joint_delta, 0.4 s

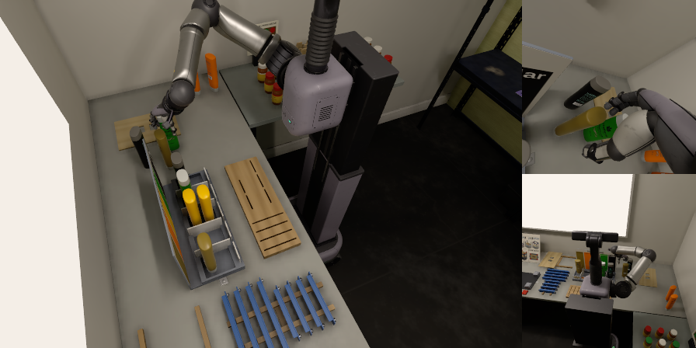R joints 125 37 55 112 -101 -88 121, 495 -139 203, 0 0 -100, 63 -78 0, 59, tips 13 4 104, 20 75 106, 6 75 105, -8 34 56. Torso joints 811. Base. Camera 495 666 955, -24 -55 -80, -93 37 1

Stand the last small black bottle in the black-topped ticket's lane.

R387374487113632382622501t500500500i500500500m500500500r500500500
